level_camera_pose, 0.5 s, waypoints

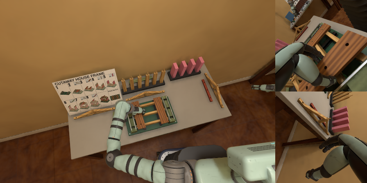R 855 1052 499, 11 92 37, -96 0 28, 61, tips 13 3 104, 18 76 105, 3 76 105. L -12 1069 321, 1 100 0, -98 1 -19, 49, tips 16 -6 104, 18 -68 105, 4 -67 105. Base. Camera 1175, -2 91 42, 100 2 0
R714763375511592537404500528061t500500500i500500500m500500500 L497767330501600500402501481049t500500500i500500500m500500500 B500500500

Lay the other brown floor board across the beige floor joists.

L497770330501600500402501481034t500483499i500505499m500512497
